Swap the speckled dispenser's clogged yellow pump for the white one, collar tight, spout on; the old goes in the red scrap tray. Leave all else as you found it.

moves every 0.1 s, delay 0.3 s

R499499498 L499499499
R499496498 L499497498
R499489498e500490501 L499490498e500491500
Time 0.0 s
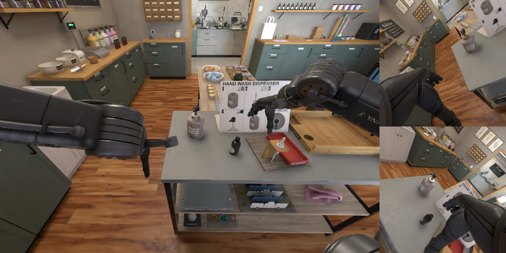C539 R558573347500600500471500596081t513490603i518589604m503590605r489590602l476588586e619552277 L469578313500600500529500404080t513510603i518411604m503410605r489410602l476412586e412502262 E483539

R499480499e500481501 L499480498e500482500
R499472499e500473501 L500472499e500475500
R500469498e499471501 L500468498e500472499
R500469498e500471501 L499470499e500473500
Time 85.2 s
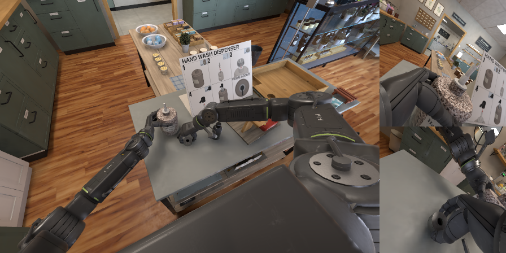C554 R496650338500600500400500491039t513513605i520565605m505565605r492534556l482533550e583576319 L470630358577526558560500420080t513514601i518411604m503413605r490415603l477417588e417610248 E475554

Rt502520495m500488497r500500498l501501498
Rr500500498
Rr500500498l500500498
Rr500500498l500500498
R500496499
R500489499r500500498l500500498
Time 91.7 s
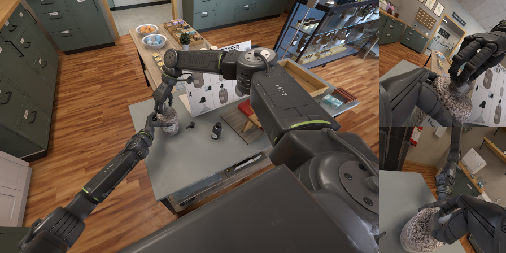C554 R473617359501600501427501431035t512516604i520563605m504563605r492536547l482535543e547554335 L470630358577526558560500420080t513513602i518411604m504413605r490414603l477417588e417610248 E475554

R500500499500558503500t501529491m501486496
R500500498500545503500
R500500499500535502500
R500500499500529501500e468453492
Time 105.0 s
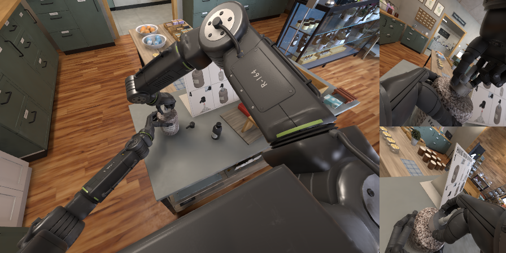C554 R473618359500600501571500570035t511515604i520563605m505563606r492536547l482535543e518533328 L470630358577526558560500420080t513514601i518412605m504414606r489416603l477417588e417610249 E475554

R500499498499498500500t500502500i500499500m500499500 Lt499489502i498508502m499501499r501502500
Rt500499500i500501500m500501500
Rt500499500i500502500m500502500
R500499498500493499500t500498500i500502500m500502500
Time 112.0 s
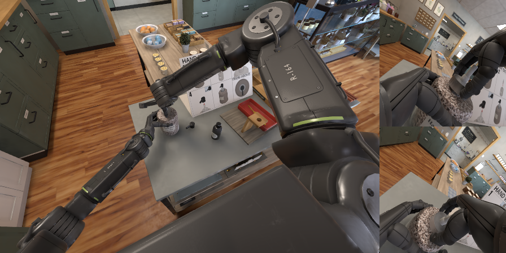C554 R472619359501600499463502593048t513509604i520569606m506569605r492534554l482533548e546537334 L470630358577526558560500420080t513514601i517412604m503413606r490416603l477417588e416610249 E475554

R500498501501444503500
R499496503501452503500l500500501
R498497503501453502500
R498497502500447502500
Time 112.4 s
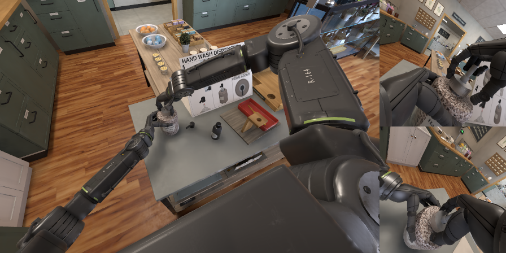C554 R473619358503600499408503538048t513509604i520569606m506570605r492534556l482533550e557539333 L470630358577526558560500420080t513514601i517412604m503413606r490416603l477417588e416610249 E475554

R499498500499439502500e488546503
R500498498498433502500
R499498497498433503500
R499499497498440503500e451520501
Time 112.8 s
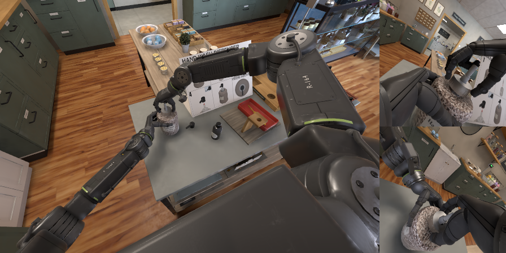C554 R473619360503600501401503489047t513509604i520569606m506569605r492534556l482533550e558549334 L470630358577526558560500420080t513514601i517412604m503413606r490416603l477417588e416610249 E475554

R499499497499452502500t500505500i500496500m500496500
R499499497500469501500t500510500i500490500m500490500
R500499498500483500500t500507499i500497499m500496499r500500499
Rt501519497i499492499m499492498r500500498l500500498
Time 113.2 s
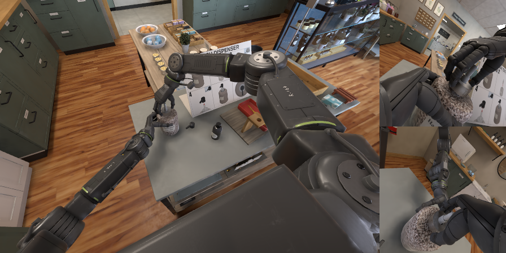C554 R473619359500600500429500430046t513510604i520568606m506569605r492534556l482533550e545557334 L470630358577526558560500420080t513514601i517412604m503413606r490416603l477417588e417610248 E475554

R500499499501497499500t502532490i498487497m499488496r500500497
Rt503535487i498483496m499485495l501500498
R499499498501504499500t503536486i498481495m500482494r500500498l501501498
R499499498500517500500t502536486i499480495r500500498
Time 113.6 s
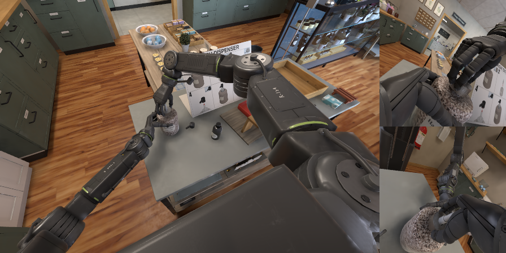C554 R473619359499600500440499420036t514515604i520564605m505564605r492534554l482533549e540558334 L470631358577526558560500420080t513514601i517412604m503413606r490416603l477417588e417610248 E475554

R499499498500533500500m500482494r500500498l500500498
R499500499500550500500t502535486i498482495r500500498l500500498e544487499
R500500499501561500500t502533488i497485496m499485495r500500498
R500500500501566501500t502530490i497486497m500486496r500500498l500500498
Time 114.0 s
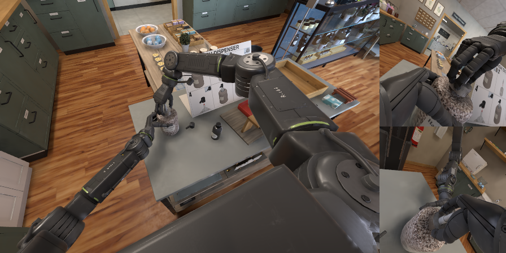C554 R473619359500600500429500430034t513516605i521562605m505563605r492534552l482534547e545558334 L470631358577526558560500420080t513514601i517412604m503413606r490416603l477417588e417610248 E475554

R499500500500565502500t501528491i498487497m500487496r500500498e522459497
R499499499500558503500t500527492r500501498l500501498
R500499499500550503500t500527492m499488497e493453497 Lt498489503i500506502m501501500r499503501
R500500498500544502500e494474498
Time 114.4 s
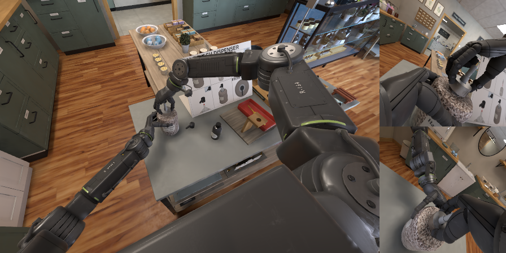C554 R473619360503600501400503491035t514516605i520563605m506563605r492534549l482533544e557549334 L470631359577526558560500420080t513514601i517411604m503413606r490416603l477417588e416610249 E475554

R500500498499547501500r499501499l500501499e503505500
R500500499500557501500t501528491m500487496
R500499501501566501500t503530491i498486497m500485496
R500499502503572501500t505531490i498484497m500483495r500501499
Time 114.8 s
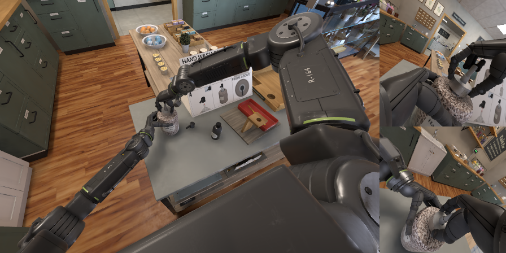C554 R473619359502600499410502544035t511516604i520563605m505564605r492535548l482535543e557539333 L470630359577526558560500420080t513514601i518412605m504413605r489416603l477417588e417610249 E475554

R500499501503573501500t506532488i498483496m500482494e457511505
R500500500502573500500t505533488e440492501 Le504502500
R500500500502573500500m499483495e428477496
R501500500501573499500t504532489i498484496m499484495e420469488
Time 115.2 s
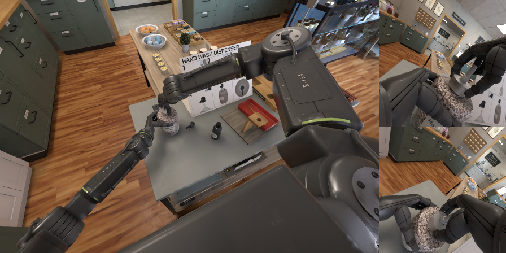C554 R473619359500600498464502593035t512516604i520563605m505564605r491536547l482535542e552546335 L470630358577526558560500420080t513514602i518412604m504413605r489416603l477417588e417610249 E475554

R501499500501568498500e425473483
R501499500501559498500t504530490i498485497m500485496e435478480
R501498499501543498500e452487483 Lt499488502m499502500r501502500
R501498499501525499500i498486497
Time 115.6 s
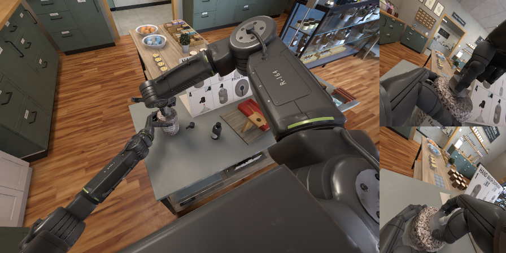C554 R473619359499600499541502591035t512516604i520562605m505564605r492536547l482535542e530537333 L470630359578526558560500420080t513514602i518412604m504413605r489416603l477417588e417610249 E475554

Rt504529491
Rt503528491m500486495
Rm500486496
Rt503527492i498486497
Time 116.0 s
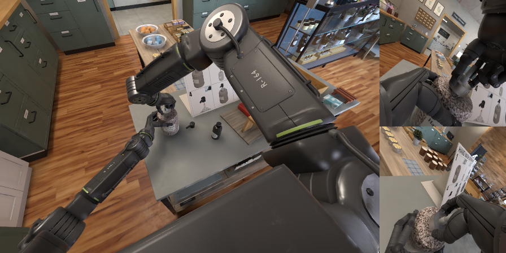C554 R473619359500600500571500570035t513516604i520563605m505564605r492536547l482535542e518534328 L470630358578526558560500420080t513513602i518411604m503413605r490415603l477417588e417610248 E475554

hold
hold
R501499500i498487497m499487496
Rt503526492
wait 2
R501499500500499500500t502520495i499490498m500490497
R501499500500498500500t501506499i500497499m500497499
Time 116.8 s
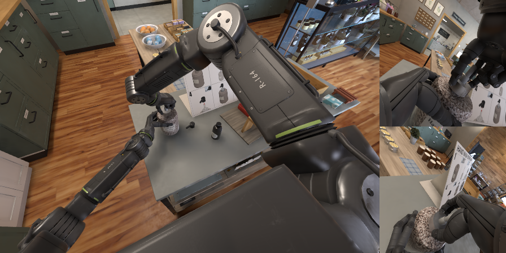C554 R473619359500600500572500570035t513516604i520563605m505564605r492536547l482535542e518534328 L470630358578526558560500420080t513513602i518411604m503413605r490415603l477417588e417610248 E475554

Rt500499500i500501500m500501500
R501499500500496500500t500499500i500502500m500502500
R501499500500486500500t500499500i500502500m500502500
R501499499500472500500t500499500i500503500m500503500
R501500499500456500500t500494500i500506500m500506500r500500501l500500501e529491507
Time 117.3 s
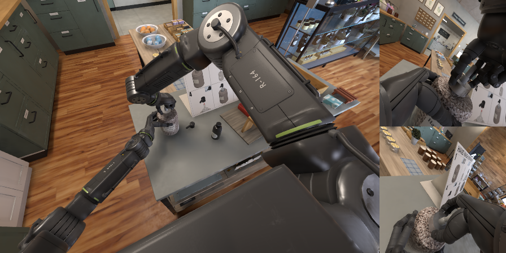C554 R473619359500600500570500571039t513513605i520564605m505565605r492536547l482535542e518533328 L470630358577526558560500420080t513513602i518411604m503413605r490415603l477417588e417610248 E475554

R501500499500442500500i500504500m500504500r500499503l500499503e544496511
R500500498500434500500t499497500m500501500r500498506l501498505e562510515
R500500497500430500500t499500500r500500504l500499503e575526515
R501499498500429500500t500502500m500499500r500500502l501498503e575528510
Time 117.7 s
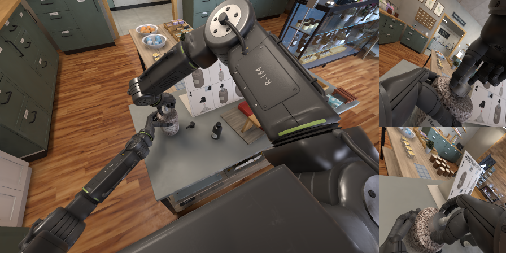C554 R473619360500600500536500593049t513508605i520569605m505570605r492536548l481535543e526531330 L470630358577526558560500420080t513513602i518411604m503413605r490415603l477417588e417610248 E475554

R501498500501429501500t500502500r500500502l501499502e569526504
R502498500500429501500l501499502e557517499
R502499499500430501500e538506497
R501499499500437502500r500500502l500500501
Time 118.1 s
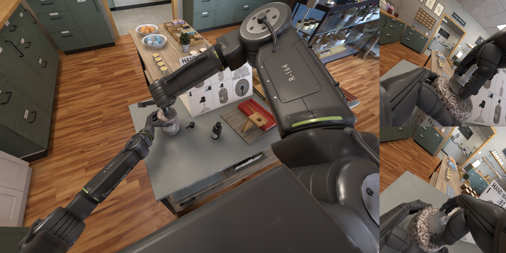C554 R473619359501600499469501595048t513508605i520569605m505569605r492535552l482533547e548537334 L470630358577526558560500420080t513513602i518411604m503413605r490415603l477417588e416610248 E475554

R499498502501446503500l500500501
R498497503501453503500
R498497503501452503500l500500501
R499498501500445502500
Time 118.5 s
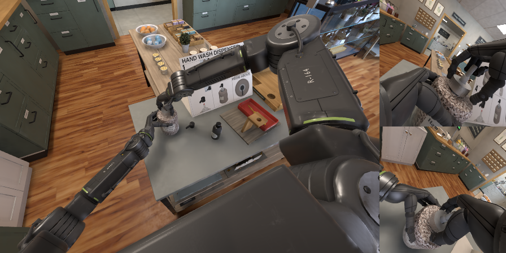C554 R474620358503600499412504548048t513509605i520570605m505570605r492534554l482532549e557538333 L470630358577526558560500420080t513513602i518411604m503413605r490415603l477417588e416610248 E475554

R500498499499438502500e486545503
R500498498498432502500r500499501
R499498497498434503500
R498499497498441502500e448518501
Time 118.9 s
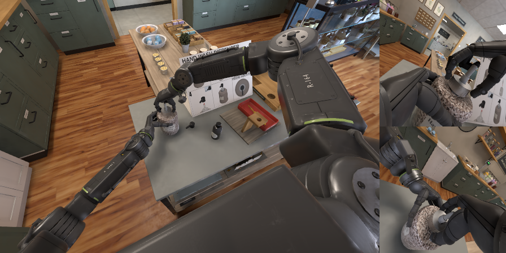C554 R473619360503600501400503495048t513509605i520569605m505569605r492534555l482532550e557550334 L470630358577526558560500420080t513513602i518411604m503413605r490415603l477417588e416610248 E475554

R499499497499456502500t500505500i500494500m500495500
R499499498500472501500t500510500i500490500
R500499499500485500500t500505500i500495500m500495500
Rt500501500i499500500m500495500
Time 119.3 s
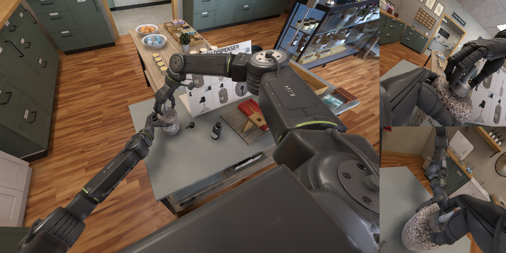C554 R473619360500600500427500432047t513509605i520569605m505569605r492533556l482532550e544558335 L470630358577526558560500420080t513513602i518411604m503413605r490415603l477417588e417610248 E475554

Rt500507499i499496499m500497499r500500499
Rt501521495i499488498m500491497r500500498l500501498
R501500499501507499500t502527492i499485497m500488496r500500497l501500498
R500500499501520500500
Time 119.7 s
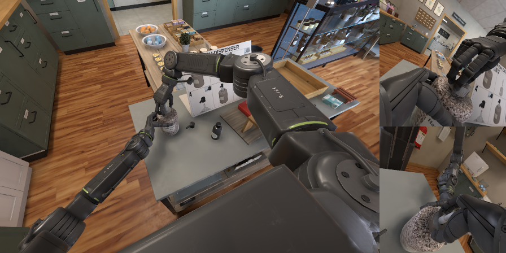C554 R473619359499600500440499420039t513513605i520565606m505565606r492533556l482532550e540558334 L470630358577526558560500420080t513513602i518411604m503413605r490415603l477417588e417610248 E475554

R500500499500537500500t503526493i498484497m500487497r500500497l501500498e536493500
R501499499500553500500t503529491i498483496m499485496
R501500499500563500500t504532489i497481496m499484495r500500498l500500498
R501500500500566501500t504536486i497479495m499482494r500500498l500500498e537468497 Le501500501
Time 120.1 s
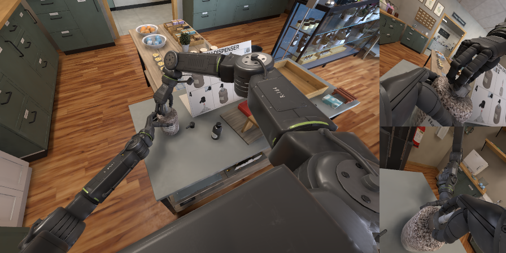C554 R473619359500600501431501427035t512516604i521564605m505564605r492533553l483533548e545557335 L470630358577526558560500420080t513513602i518411604m503413605r490415603l477417588e417610248 E475554

R500500499500564502500t504535486r500500498
R500500499500556503500m500483494r500500498l500500498
R500500499500549503500t502533488i498480495m500485495r500501498l500501498e493456497
R500500498500544502500t501532488i498481495m501486495e497478498
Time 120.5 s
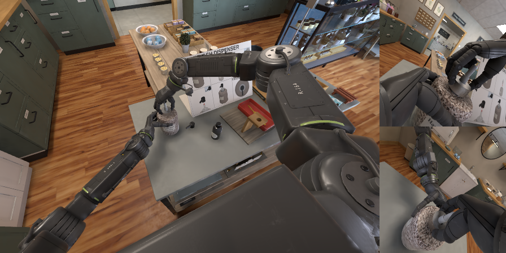C554 R473619360503600501401503486034t514516604i520564605m504563605r492533551l482533546e558548334 L470630359577526558560500420080t513513602i518411604m503413605r490415603l477417588e417610249 E475554

R500500498500549501500t501530490i498483496m500487496e505509500
R500500499500558501500t501527491i498484496m500488496r500501499l500501499
R500499501502567501500t504525492
R500499501502572501500t505524493i498485497e470516505
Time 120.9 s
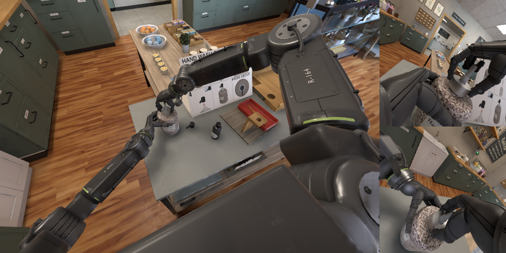C554 R473619360501600500409501540035t513516604i521564605m505563605r492534548l482534544e557539334 L470630359577526558560500420080t513513602i518411604m503413605r490415603l477417588e417610249 E475554

R499499501502574501500t504526492i498484496r499501499l500501500e452505504
R499500500502574501500t503529491i497484496m500487496e438490501
R500500500502573499500e427478495
R500500500502572498500e420470487
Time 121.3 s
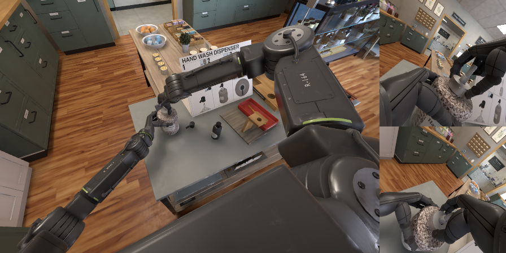C554 R473619359501600498458502591035t513516604i521563605m505563605r492535548l482535543e551544335 L470630358577526558560500420080t513513602i518411604m503413605r490415603l477417588e416610249 E475554

R500499500502566498500e426475483 Lt500489502r500503501
R500498500502557499500t505531490r500501500e437481481
R501498500501540499500e457489485
Rt513530491i498486497
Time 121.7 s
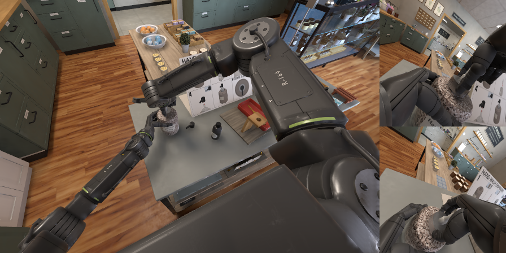C554 R473620360499600499535501593035t510515604i520562605m505562605r491536547l482535543e528537333 L470630359577526558560500420080t513513602i517411604m503413605r490415603l477417588e417610249 E475554

hold
Rt518529492i498487497
Rt518528492
Rt518526493i497487497m500488497
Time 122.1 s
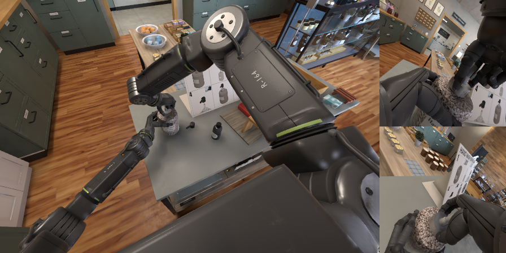C554 R473620360500600500570500571034t503516603i521561605m506564605r491536547l482535543e519534329 L470630358578526558560500420080t513513602i518411604m503413605r489416603l477417588e417610248 E475554

Rt508517497i497492499m500493498
R501499499500499500500t495503499i499499500m500499500
Rt492500499i500501500m500501500
R501499499500499500500t493499499i500501500m500501500
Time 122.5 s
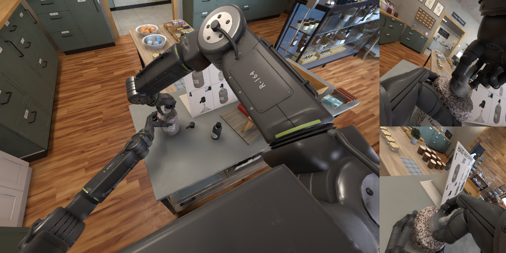C554 R473620359500600500571500570035t512515604i522562605m505563605r491536547l482535543e518534328 L470630358578526557559500420080t513513602i518411604m503413605r489415603l477417588e417610248 E475554

R501497499500498500500
R501491499500495500500t498500500i500501500m500501500
R501482499500491500500t499499500i500502500m500502500
R501470499500486500500
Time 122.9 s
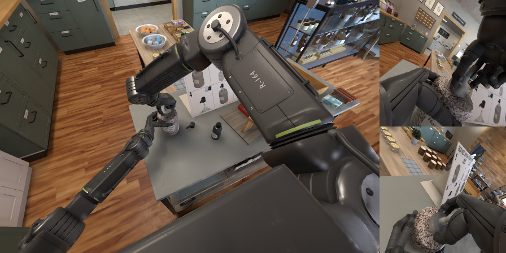C554 R473619359500600500570500571039t505513604i522564605m505565605r491536547l482535543e518534328 L470630358578526557560500420080t513513602i518411604m503413605r489415603l477417588e417610248 E475554

R502462499500481500500t502498500i499500500m500501500r500500501l500500501e518470497
R504457500500478500500t505500501m501499500r500498505l500498504e521464494
R511461500500476500500t506501501i499499500m501498500r500499503l500499503e528463493
R524471502500476500500t506502501i499500500r500498505l501498505
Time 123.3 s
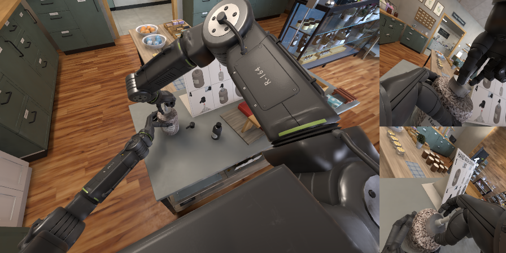C554 R473613359500600500562500578041t504512604i522565605m505567605r491536547l482535543e523528328 L470630358578526557559500420080t513513602i518411604m503413605r489415603l477417588e417610248 E475554

R537485503500476500500t504502500i499500500r500499504
R546498504499476500500e561494504
R549510503499475500500e568511507
R545524503499475500500r500500501l500500501e567529510
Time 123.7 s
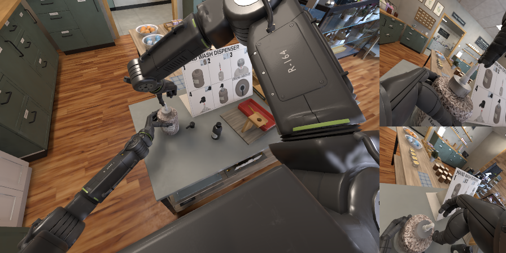C554 R478602360500600501540499592039t511513605i521565605m506565605r491534552l482533547e534517327 L470630358578526557559500420080t513513602i518411604m503413605r489415603l477417588e417610248 E475554

R538536502500475500500r500500501e562543510
R532545501500476500500e556554508
R526551501500476500500e551559504
R520554500500476500500e541562501
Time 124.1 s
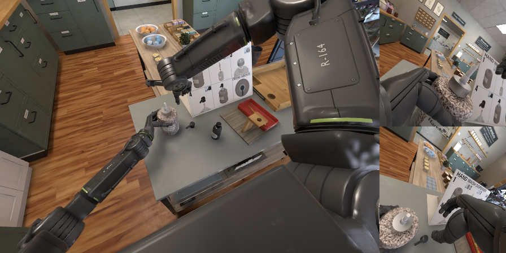C554 R492606362500600500513500599038t512514604i520565605m506565605r491534555l482533549e555523330 L470630358578526557560500420080t513513602i517411604m503413605r489415603l477417588e417610248 E475554

R515556501501476500500e533561498
R511557500501476500500e525555495 Le504501500
R509554500501478500500e516547495
R506544500500482501500e511536495
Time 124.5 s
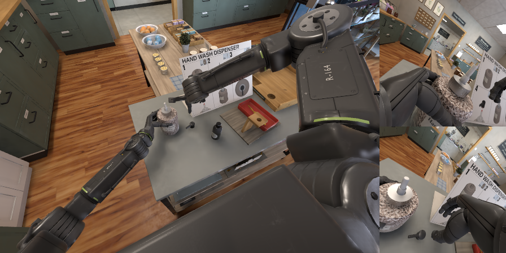C554 R499622362500600499485501599038t512514604i520565605m506565605r491534555l482533550e570542330 L470630358578526557560500420080t513513602i517411604m503413605r489415603l477417588e417610248 E475554

R503531499500487501500e507525496
R501518499e505516497 Lt498489502m501501500r500502500
hold
hold
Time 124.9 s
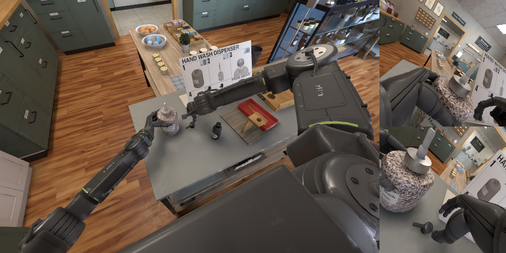C554 R502638363501600500463501593038t512514604i520565605m506565605r491534555l482533550e574554329 L470630358578526557560500420080t513513602i517411604m503413605r489415603l477417588e417610248 E475554

hold
hold
hold
hold
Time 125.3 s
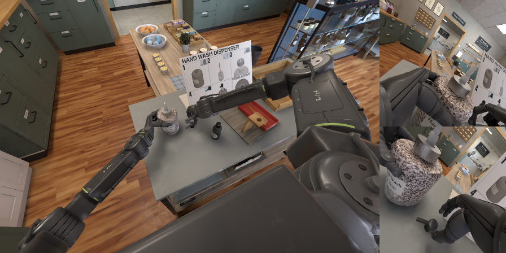C554 R502641363500600500459500591038t512514604i520565605m506565605r491534555l482533550e575557329 L470630358578526557560500420080t513513602i517411604m504413605r489415603l477417588e417610248 E475554

hold
R499500499
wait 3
R500502499t501501500i500499500m500499500
R500505499t501506499i500497499m500497499r500500499
R500511499t500502500i500498500m500498500r500500501
R500516499t500505500i500497500m500497500r500500499
R500518499501499500500t500499500i500500501m500500501r500500501
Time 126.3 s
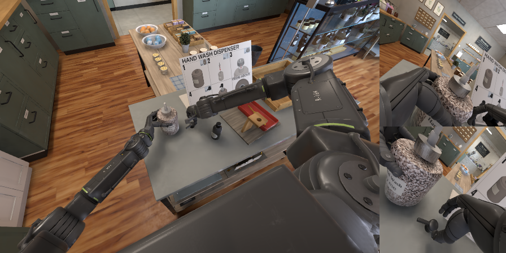C554 R502642363500600500459500591038t512514604i520564605m506564605r491534555l482533550e575557329 L470630358578526557560500420080t513513602i517411604m504413605r489415603l477417588e417610248 E475554

R500518499t500501500i500498500m500498500 Lt500489502m499502500r500503501
R500513499t500506500i500493500m500493500
R500509499500500500500
R500505499t500505499i500497499m500497499r500500499
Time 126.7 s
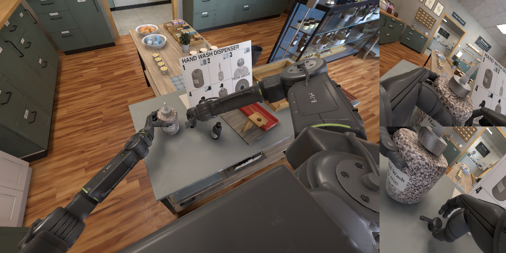C554 R502647363500600500458500591032t513518604i520562606m506562605r491534555l482533550e573561329 L470630358578526557560500420080t513513602i517411604m504413605r489415603l477417588e417610248 E475554

Rt501510497i499495498m500496498r500500497l500500498
Rt501515495i499493498m499494497l501500498
Rt501513496
Ri499493498m500493498r500500498l501501498
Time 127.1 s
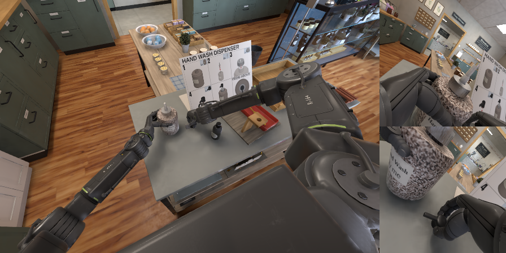C554 R502650363500600500458500591021t513523604i520556605m506557605r492534555l482533550e573562329 L470630358578526558560500420080t513513602i517411604m503413605r489415603l477417588e417610248 E475554

Ri499493498m500493498r500500498
Rt501512497r500500498l500500498
Rr500500498l500500498
R500496500
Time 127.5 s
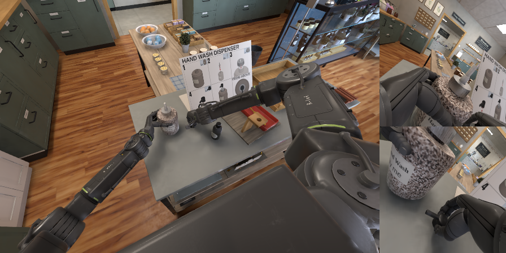C554 R502650363500600500458500591018t513525603i520555605m505556604r492534552l483533547e573562329 L470630358578526558560500420080t513513602i517411604m503413605r489415603l477417588e417610248 E475554

R500489500r500500498l500500498
R500478499500497500500e505486500
R499464499500492500500e510475499
R498452499500486500500r500501498l500501499e515466497
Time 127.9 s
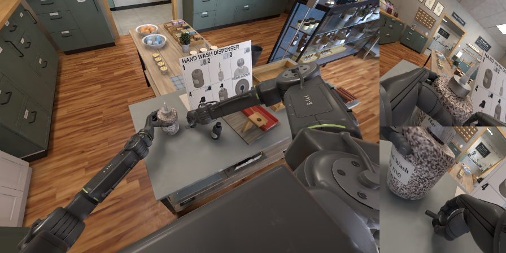C554 R502650363500600500458500591018t513525603i520555605m505555604r492534550l482534545e573562329 L470630358578526558560500420080t513513602i517411604m503413605r489415603l477417588e417610248 E475554

R497444499500481500500e517467495
R495441498500478500500e518468492
R492439498500476500500e515470492
R488439498500475500500e511473493
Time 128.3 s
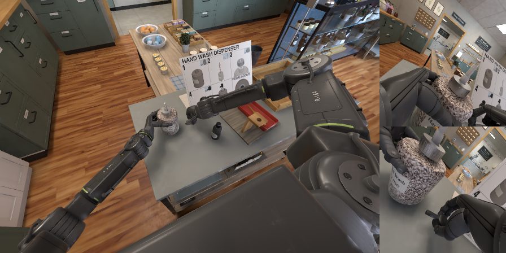C554 R502638363500600500450500586018t513525604i520555605m505555604r492534548l482534544e577553328 L470630358578526558560500420080t513513602i517411604m503413605r489415603l477417588e417610248 E475554

R483440497500474500500e504477496
R476443496500474500500e495476500 Lt499489502m501501500r500502500
R471446496499474500500
R464455495499475500500
